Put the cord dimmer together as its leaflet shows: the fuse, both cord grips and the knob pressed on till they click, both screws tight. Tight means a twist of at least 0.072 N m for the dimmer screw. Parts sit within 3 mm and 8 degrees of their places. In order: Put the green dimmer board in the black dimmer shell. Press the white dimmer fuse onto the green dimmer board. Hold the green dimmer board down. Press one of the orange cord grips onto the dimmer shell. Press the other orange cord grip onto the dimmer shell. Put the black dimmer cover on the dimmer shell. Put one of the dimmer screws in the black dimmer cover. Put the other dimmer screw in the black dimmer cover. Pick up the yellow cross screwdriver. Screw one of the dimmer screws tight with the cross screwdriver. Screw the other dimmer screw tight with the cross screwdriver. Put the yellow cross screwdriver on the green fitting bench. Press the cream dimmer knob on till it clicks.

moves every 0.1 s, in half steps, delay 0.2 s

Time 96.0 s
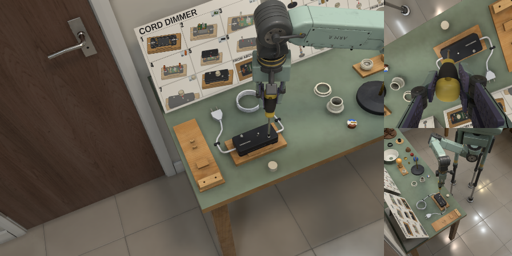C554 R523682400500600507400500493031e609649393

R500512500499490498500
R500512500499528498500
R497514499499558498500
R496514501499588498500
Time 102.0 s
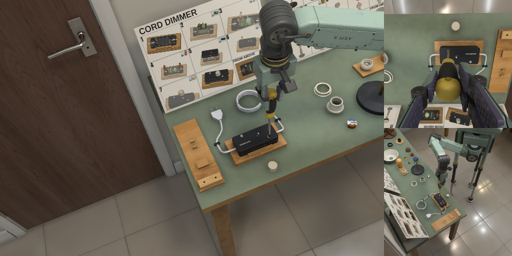C554 R523682400499600507404501473031e610650393

R496510501499598498500e489482495
R497510502500608500500e486492500
R495510503499608498500e485498503
R495510503499608498500e485502506
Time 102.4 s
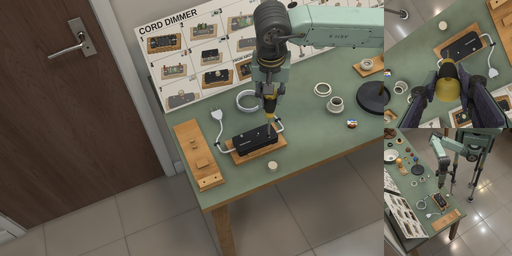C554 R522682400503600506412500547031e607645392

R497510502499612498500e487504506
R498510504499610498500e491504504
R499510506499606498500e493506505
R501510504499592498500e498508504
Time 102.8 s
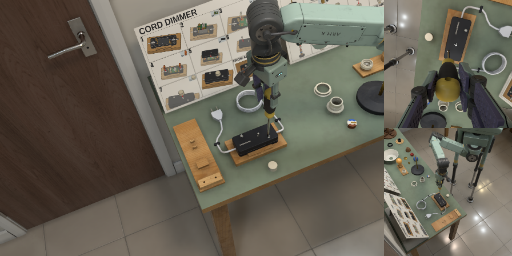C554 R521682401506600501473501596031e604645392

R501510502499570498500
R501510502499542498500
hold
hold
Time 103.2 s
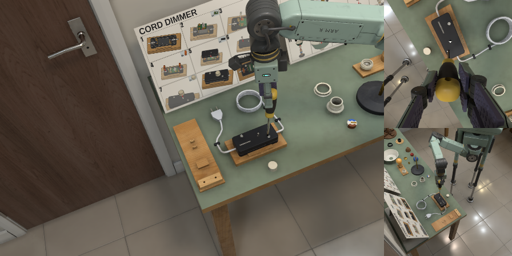C554 R521682401506600499514500599031e604644392

R500512500499518498500e497514507
R501512502499534498500e499510506
R501512502499540498500e503500501
R501512502499542498500e502508503
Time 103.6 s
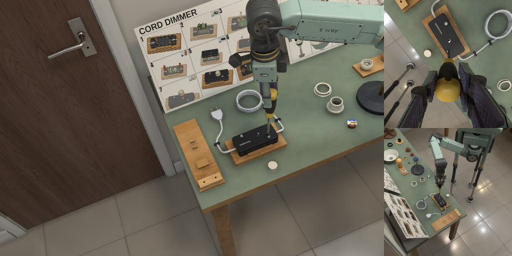C554 R521682402506600498530501596031e604645393

R501512502499542498500
R501512502499542498500
R501512502499542498500e504508502
R501512502499542498500
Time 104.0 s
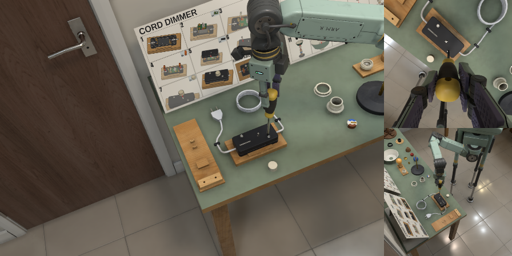C554 R521682402505600496554501584031e605644392

R501512502499540498500
R501512502499542498500e506506501
R501512502499542498500e505510504
R502512503499542498500e506504501
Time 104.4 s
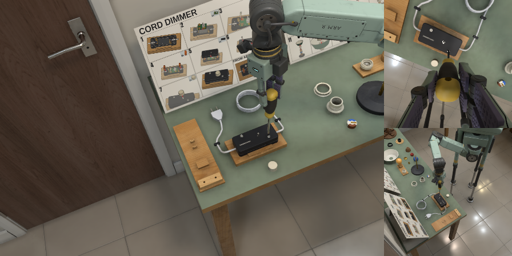C554 R522682402503600495579501562031e606645392

R501512502499540498500e506506501
R503512501499542498500e507504500
R503512501499542498500e507506500
R504512502499542498500e507506500
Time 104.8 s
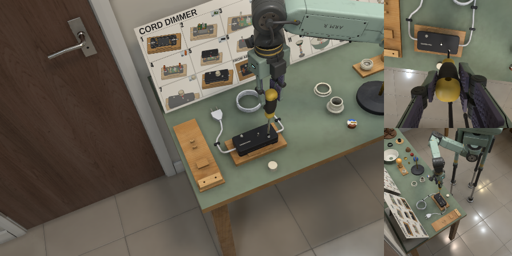C554 R522682402502600494592501540031e607645392

R501508502501542497500e506500498
R501508502501542497500e506504501
R501508502502542499500e507502500
R503508501502542499500e510508500
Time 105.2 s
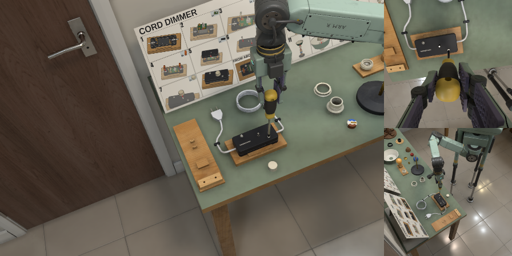C554 R522683402499600493600501507031e608646392

R503508501502540499500e507506500
R503508501501542497500e508496494
R501508502501542497500e507496495
R503508501501540497500e506504501
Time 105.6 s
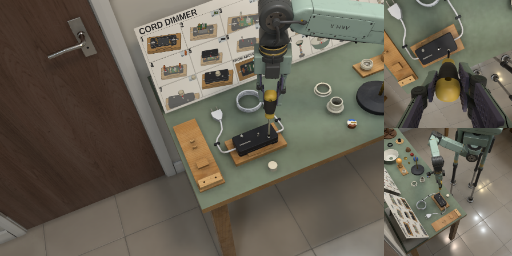C554 R523683402497600493598501481031e610646391

R503508501501540497500e505510504
R503508501501542497500e506502498
R503508501501542497500
R503508501501542497500
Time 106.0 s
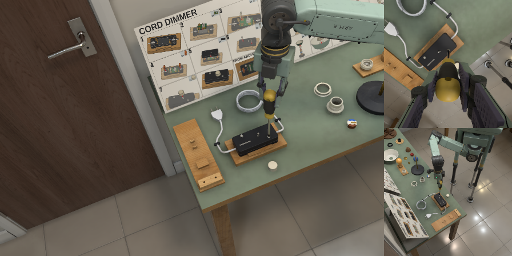C554 R523683402495600494588501453031e612647391

R503508501501542497500e504508502
R502508499501540497500e501518509
R502508499499540496500
R502508499499542498500
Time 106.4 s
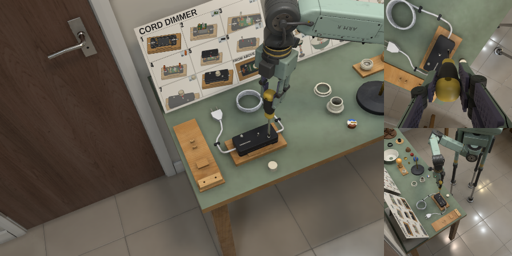C554 R523683402494600496571501430031e613647391

R503508498499542498500e505494494
R502506499501542497500e502500499
R502506499498540497500e501504502
R502506499498540497500e500500500
